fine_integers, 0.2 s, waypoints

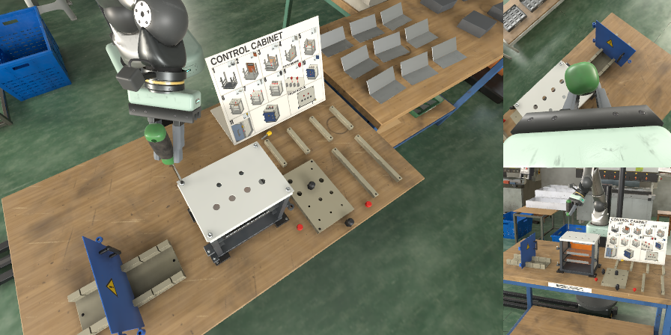R 647 -83 345, 45 -38 -81, -65 -76 -1, 27. Base. Camera 935 -81 750, -40 26 -88, 52 86 2
64670,-8280,34522,26317,-9792,8580,2709,0,0,0

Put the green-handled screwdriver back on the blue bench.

65785,-8370,35522,27092,-8365,8823,0,-2,-33,-1
